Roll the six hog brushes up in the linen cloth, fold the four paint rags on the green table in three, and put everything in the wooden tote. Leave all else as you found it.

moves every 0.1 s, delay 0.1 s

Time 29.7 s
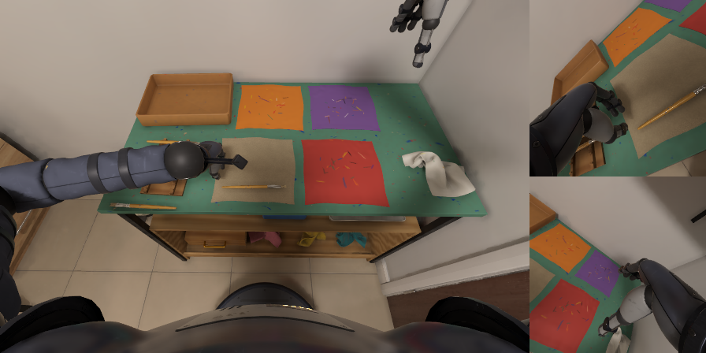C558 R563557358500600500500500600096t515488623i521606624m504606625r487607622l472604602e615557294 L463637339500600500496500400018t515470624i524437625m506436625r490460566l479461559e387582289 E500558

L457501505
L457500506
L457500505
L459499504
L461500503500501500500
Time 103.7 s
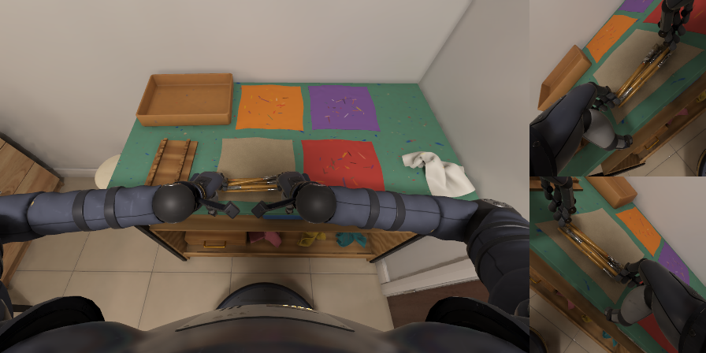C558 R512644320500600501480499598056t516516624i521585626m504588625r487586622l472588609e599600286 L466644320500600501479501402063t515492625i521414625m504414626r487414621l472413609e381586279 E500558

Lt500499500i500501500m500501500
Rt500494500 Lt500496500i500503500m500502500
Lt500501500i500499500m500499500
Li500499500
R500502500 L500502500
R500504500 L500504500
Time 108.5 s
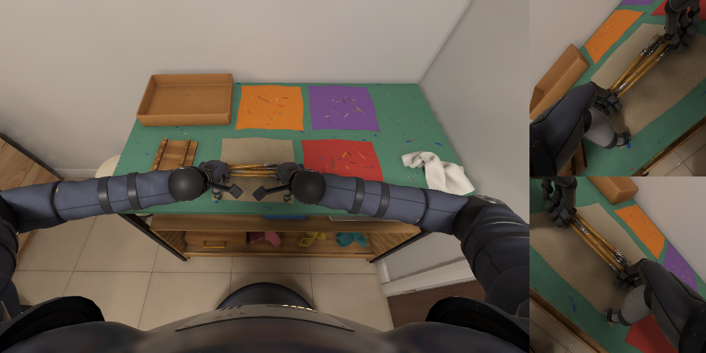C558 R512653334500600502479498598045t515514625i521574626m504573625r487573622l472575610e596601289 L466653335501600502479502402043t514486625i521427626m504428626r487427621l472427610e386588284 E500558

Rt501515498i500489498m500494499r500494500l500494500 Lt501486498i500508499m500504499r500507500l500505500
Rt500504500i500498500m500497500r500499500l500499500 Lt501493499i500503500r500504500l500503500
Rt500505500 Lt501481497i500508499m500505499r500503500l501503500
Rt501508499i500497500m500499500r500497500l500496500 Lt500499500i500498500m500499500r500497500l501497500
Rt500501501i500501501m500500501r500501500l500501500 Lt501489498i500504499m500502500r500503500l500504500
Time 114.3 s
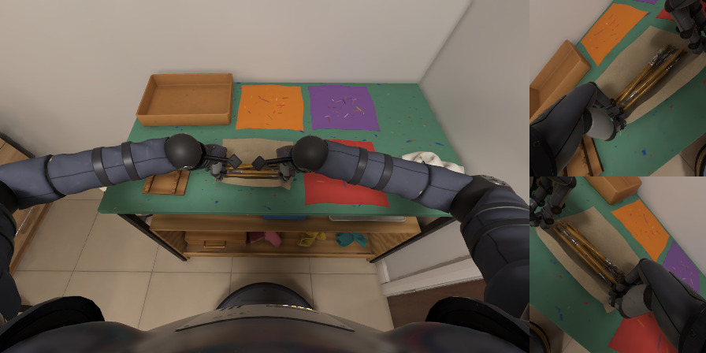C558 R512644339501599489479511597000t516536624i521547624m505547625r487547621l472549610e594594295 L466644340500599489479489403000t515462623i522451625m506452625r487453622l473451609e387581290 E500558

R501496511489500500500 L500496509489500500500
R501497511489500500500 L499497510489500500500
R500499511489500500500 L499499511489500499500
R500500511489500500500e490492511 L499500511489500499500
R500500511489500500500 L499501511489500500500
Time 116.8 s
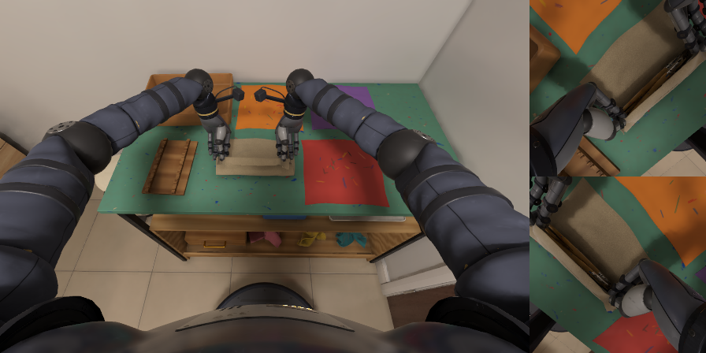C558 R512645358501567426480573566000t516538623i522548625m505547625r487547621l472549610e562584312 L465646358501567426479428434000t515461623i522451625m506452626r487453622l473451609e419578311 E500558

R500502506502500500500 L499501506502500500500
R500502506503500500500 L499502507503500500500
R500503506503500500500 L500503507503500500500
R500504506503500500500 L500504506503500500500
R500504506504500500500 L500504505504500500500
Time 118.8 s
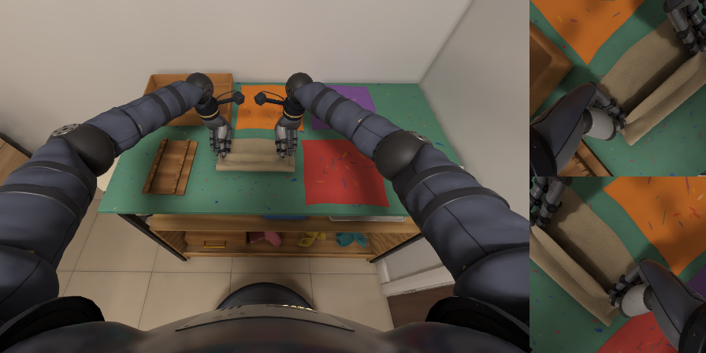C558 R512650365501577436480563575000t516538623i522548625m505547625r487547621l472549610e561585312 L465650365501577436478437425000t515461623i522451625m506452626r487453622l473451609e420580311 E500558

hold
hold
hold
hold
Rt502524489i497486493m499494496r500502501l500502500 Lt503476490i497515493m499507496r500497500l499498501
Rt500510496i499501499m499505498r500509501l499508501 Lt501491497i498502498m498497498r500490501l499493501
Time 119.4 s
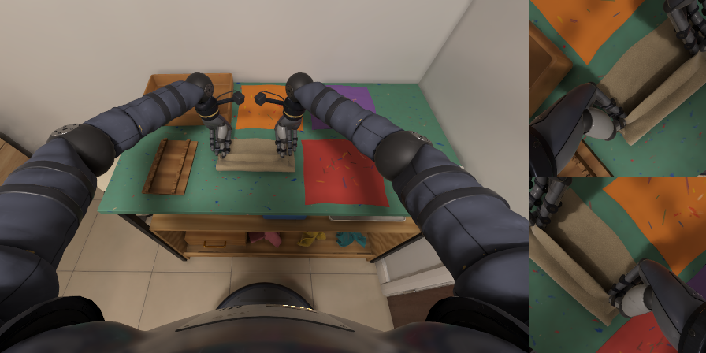C558 R512650365501577436480563575000t516538623i522548625m505547625r487547621l472549610e561585312 L465650365501577436478437425000t515461623i522451625m506452626r487453622l473451609e420580311 E500558

Rt499496500i499507499m499511500r500512500l500514500 Lt500505500i499492500m498487499r499486500l499488501
Rt499492501i499514501m500515500l500514500 Lt500510501i500487500m498487500r500490500l500485500
Rt499489502i499514500m500514501r501508500l501510500 Lt500512502i500487499m499487500r501493499l500490500
Rt500493502i500510501m500508501r500506500l501505499 Lt500508502i500491500m500494501r501495500l501494499
Rt500498501i500502500m500503501 Lt500502501i500498500m500497500
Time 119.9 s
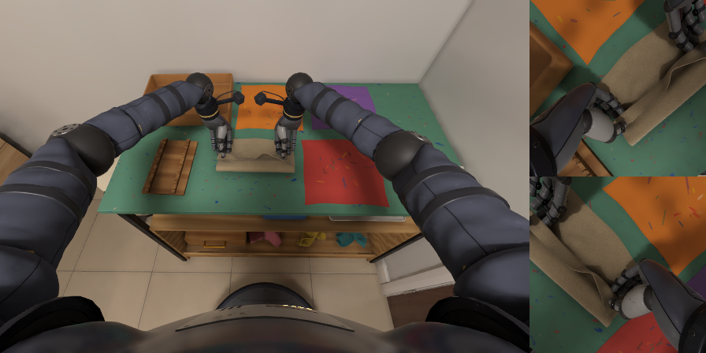C558 R512650365501577436480563575014t515532624i521561626m504561625r487560621l472564610e561585312 L465650365501577436479437425014t515468624i521439625m504439625r487440622l472436610e419580311 E500558

Rr500502500
Rm500501500 Lm500498501
Lm500497501
hold
Rm500502501
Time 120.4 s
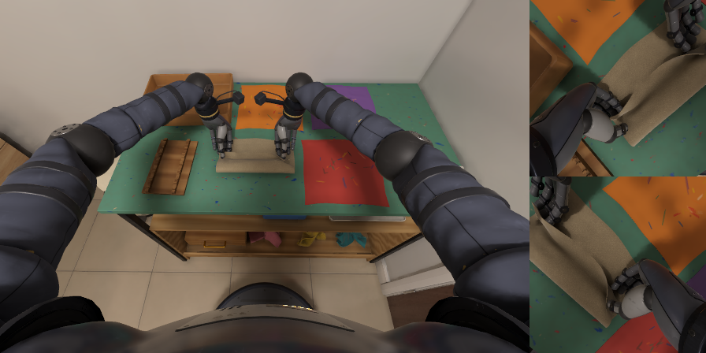C558 R512650365501577436480563575018t515530625i521563626m504562625r488564622l473566609e561585312 L465650365501577436479438425018t515470625i521437625m504438625r488436622l473434609e419580311 E500558

Lm500497501
R500499503m500502501 L500500503
R500498507 L500498506
R500495509502500500500 L500495509502500500500m500496501
R500492510505500500500 L500492510505500500500
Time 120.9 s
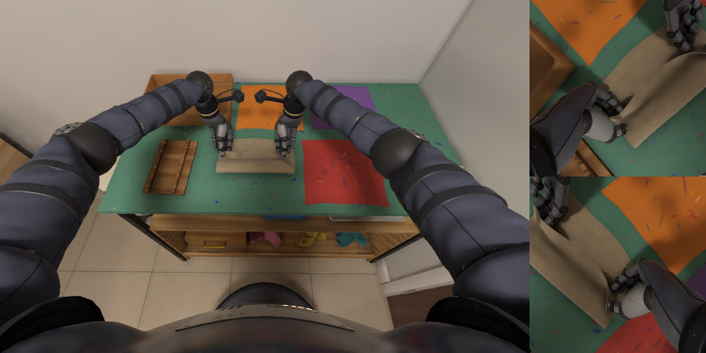C558 R512649367501577436480563575019t515530625i521563626m504564626r488564622l473566609e559584313 L465649367501577436479438425019t515470625i521437625m504436626r488436622l473434609e421579311 E500558

R501489508508500500500m500499500 L500489508508500500500m500501500
R501487505510500500500 L499487505510500501500
R501487502511500500500 L499487502510500500500m500503499
R500489500510500501500 L499488501510500500500e480493495
R500491500508500501500e518498497 L499491500509500500500e483493495
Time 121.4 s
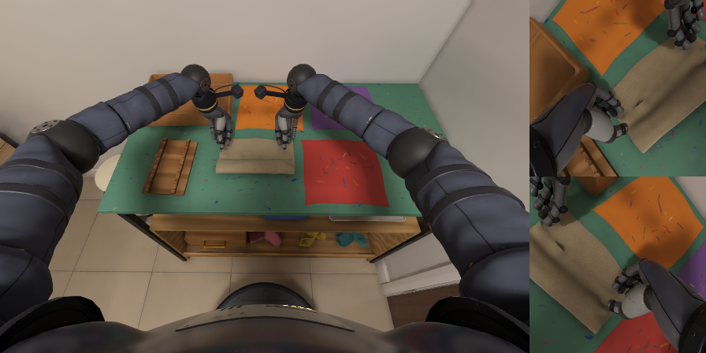C558 R512643371501587450480549585019t515530625i521563626m504563626r488564622l473566609e567583312 L465644371501586450479451416019t515470625i521437625m504436625r488436622l473434609e414577310 E500558

R501493500507500500500 L500493499507500500500
R501495500 L500495499504500500500
R500499499501500500500
hold
hold
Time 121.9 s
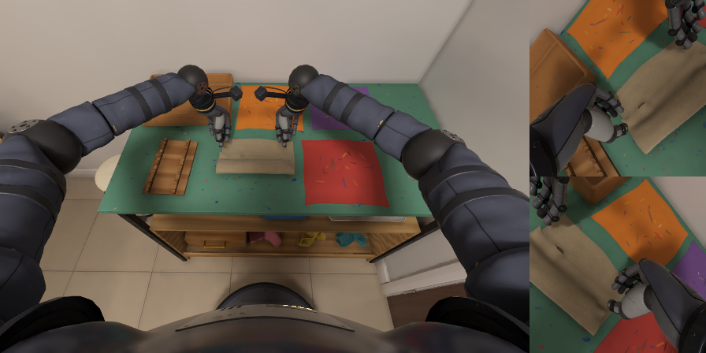C558 R513641371501591458479542589019t515530625i521563626m504563626r488564622l473566609e573583311 L465641371500591458479459411018t515470625i521437625m504437625r488436622l473434609e408575308 E500558

L500500500
Rt500496500i500504500m500504500r500504500l500504500 L500500499t500504499i500495500m500495500r500495500l500495500
R499499497502501501500t500488500i500512500m500512500r500513500l500512500 L502500497502498499500t500513499i500487500m500487500r500490500l500487500
R498499494504503502500t500480500i500520500m500516500r500520500l499520500 L503500495504497498500t500521500i500479500m500483501r500483500l499479501
R497499492505504503500t500482500i500518500m500514500r500517500l500515501 L504499492505497497500m500485500l501485500
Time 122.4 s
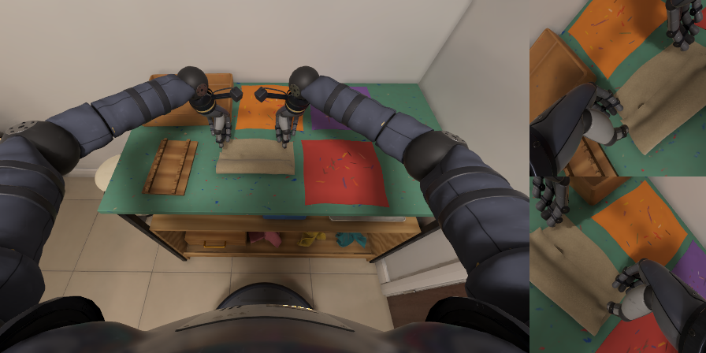C558 R512641370499591459480540590032t515523625i521570626m504570626r488571622l473574609e574583311 L465641370502591459480461410033t515477624i521429625m504429625r488430622l472426609e408575308 E500558

R496499491505504504500m500512499r500511500 L505498491505496497500m500489500r500488500l501493500
R496499490506504504500r500504500l501502500 L505499490506496497500r500493500l501497499
R497499489507504503500l500502500 L505499489507496497500
R497499489507504503500 L504499489507496497500
R496500489507504503500 L504499490507497497500
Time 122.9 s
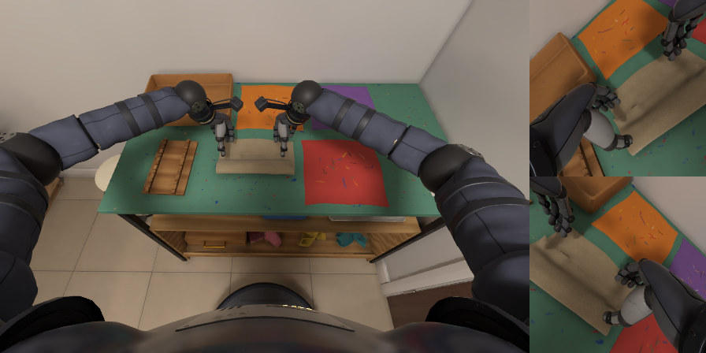C558 R510641365491595471485528595062t515508625i521585626m504585625r488586622l472587610e581587306 L468641365510595471485473405061t515492625i521415625m504415625r487415622l473412609e400577303 E500558

R497500490507503502500 L504500490507497498500
R498500489508502502500l500501499 L503500490508497498500
R498500489508502502500 L503500489508498498500
R499500489508502502500l500500499e511504492 L502500489508499499500e490502491
R499500490509501501500 L501501490508499499500e491502492
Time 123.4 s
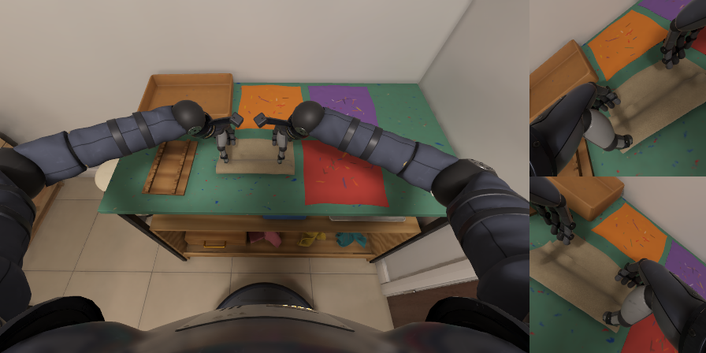C558 R508641361486598485489514598062t515508625i521585626m504585625r488586622l472588609e588591301 L470641361514598484489486402062t515492625i521415625m504415625r487414622l473412609e394579298 E500558

R500502490509500500500 L500503490508500499500
R500505490508500500500 L500505490509500500500
R500508491508500500500l500500501 L500507491509500500500
R500510493506500500500 L500510493506500500500
R500511496504500500500 L500511495504500500500
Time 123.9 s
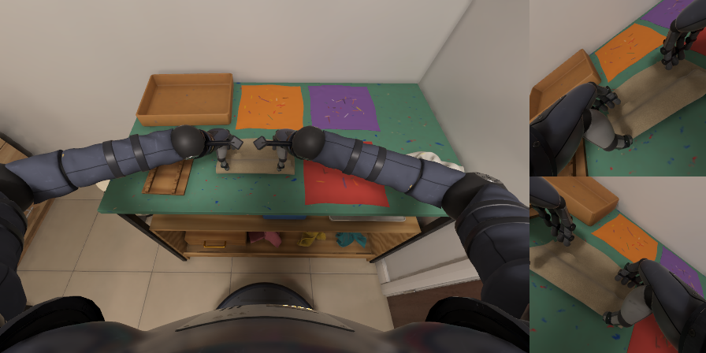C558 R508643356485599502490496599062t515508625i521585626m504585625r488586622l472588609e592594296 L470643356515599502489504401062t515492625i521415625m504415625r487414622l473412609e390582292 E500558

R500512498 L501512498
R500514499501500500500 L500513499
R500512500 L500512500
R500510500 L500510500
R500508500 L500508500
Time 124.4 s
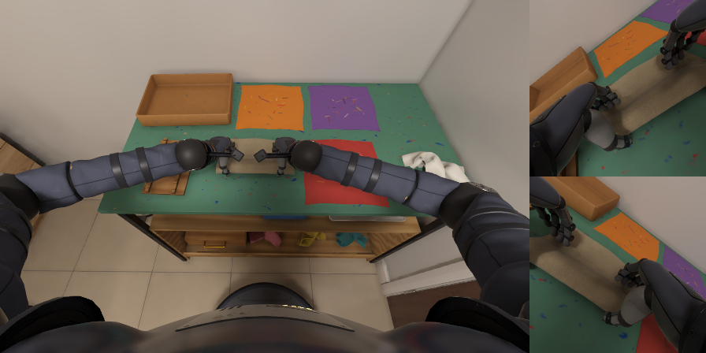C558 R508649355485599505490493599062t515508625i521585626m504585625r488586622l472588610e592598293 L470649355515599505489506401062t515492625i521415625m504415625r487414622l473412609e390586290 E500558

R500506500 L500507500
R500503500 L500504500
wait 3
Ri500499500m500499501r500498500 Lt500498500i500502500m500502500r500501500l500502500
Rt500508500i500491500m500490501r500490500l500492500 Lt500490500i500510500m500510500r500510500l500510500
Rt500510500i500489500m500488500r500488500l500490500 Lt500488500i500512500m500512500r500512500l500512500
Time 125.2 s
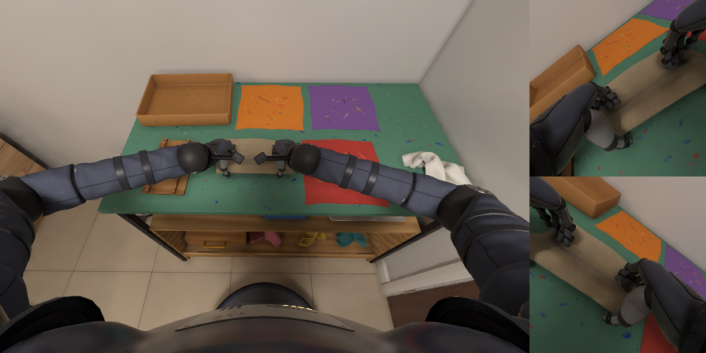C558 R508652355484599505490493599062t515508625i521585626m504585625r488585622l472588610e591599293 L470652355515599505489506401061t515491625i521415625m504415625r487414622l473412609e391588290 E500558

Rt500510500i500488500m500488500r500488500l500491499 Lt500489500i500512500m500512500r500512500l500511500
Rt500510500i500487500m500487500r500488500l500492499 Lt500490500i500512500m500512500r500512500l500511500
Rt500510500i500487500m500488500r500489500l500490500 Lt500490500i500512500m500511500r500512500l500511500
Rt500511499i500493499m500494499r500494500l500489500 Lt500490500i500506500m500505500r500506500l500504500
Rt500502499i500497499m500498499r500493500l500493500 Lt500495500i500505500m500504500r500504500l500505500
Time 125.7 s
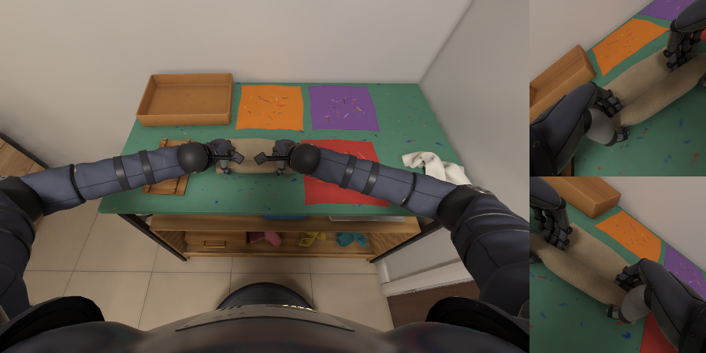C558 R508652355484599505490493599035t515520625i521570626m504569626r488569622l472575609e592599293 L470652355515599505489506401032t515478625i521431626m504431625r487431622l473429609e391588290 E500558

Rt501507498i500495499m500497499r500493500l500491500 Lt500498499m500501499r500503500l500504500
Rt501510498i500492499m500495499 Lt501493498i499506499m500504499r500507500l500508500
R500501500t501512497i500492498 Lt501489497i499508498m500504499l500506500
Rt501507499i499495499r500497499 L500502499500500500500t501490498
Rl500498500 L500503499l500502500
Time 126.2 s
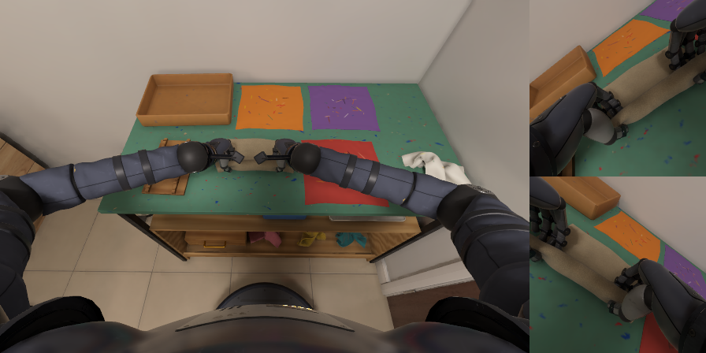C558 R508651355484599506490492599017t515530623i521561625m504562625r487559622l472560609e592599293 L470651356516599505489507401020t515471624i521437626m504436625r487441622l472439609e391588290 E500558

Rm500497500 Li500503499
Rt500503499i500497499l500498500 Lt500495499i500503499m500501500r500502500l500501500
Rt500505499i500496499m500498500 Lt500495499i500504499m500502500l500501500
Rt500507499i500495499m500498500l501498500 Lt500494499
Ri500495499r500499500 Lt500496499l500501500
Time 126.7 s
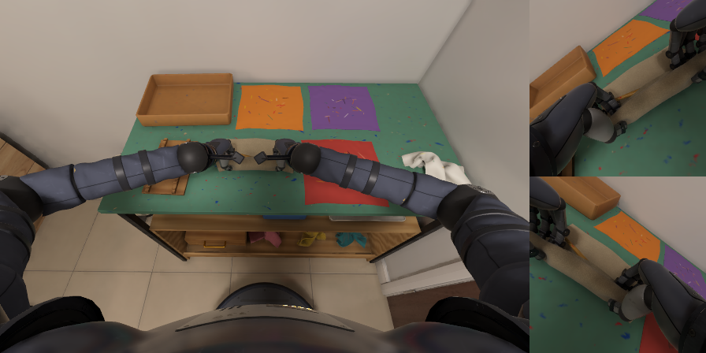C558 R508651355484599506490492599013t516531623i521559625m504559624r487557621l472558609e592599293 L471652355516599505489507401012t516466623i521440625m504439624r487443622l472441609e391588290 E500558

Rm500498500 Lt500498499i500503499r500501499l500501500
Rt500505499l500499500
Rt500503499i500496499l500499500 Lt500499500i500502500r500501500l500501500
Rt500502500i500497500 Lt500499500
Rt500501500 Lt500500501
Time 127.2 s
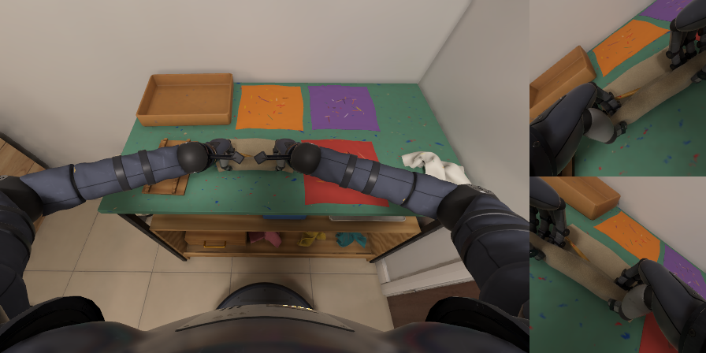C558 R508651355484599506490492599012t516532624i521559625m504559624r487556621l473556610e592599293 L471652355516599505489507401012t515467623i521440625m504440624r487445621l472443609e391588290 E500558

Rt499500500i500499500m500499501l500499500 Lm500500501
Ri500499500 Li500501500r500501500
Rl500498500 Li500502500l500501500
Lm500501500r500502500
Rt500501500 Ll500502500
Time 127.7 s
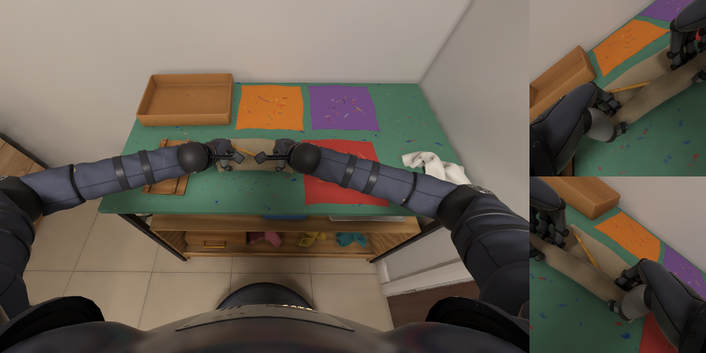C558 R508651355484599506490492599012t515530624i521558625m504557625r487556621l473555610e592599293 L471652355516599505489507401013t516468625i521440626m504440625r487445622l472443609e391588290 E500558

hold
hold
Lm500501500
hold
hold
